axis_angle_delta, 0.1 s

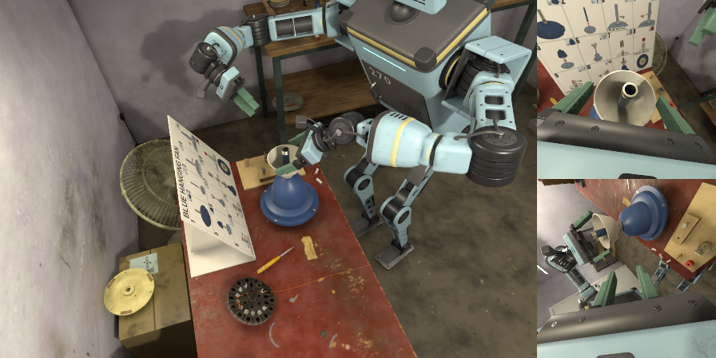R 547 -142 1038, -26 79 -56, 10 -55 -83, 36. L 558 54 995, 46 -61 -64, -80 -60 0, 110. Camera 958 695 1733, -31 -60 -74, -83 54 -9

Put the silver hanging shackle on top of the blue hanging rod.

right position: -0.8 -0.2 0.0; rotation: 0.03 -0.49 0.87 19.6
left position: -0.5 0.6 1.2; rotation: -0.71 -0.59 0.39 2.6
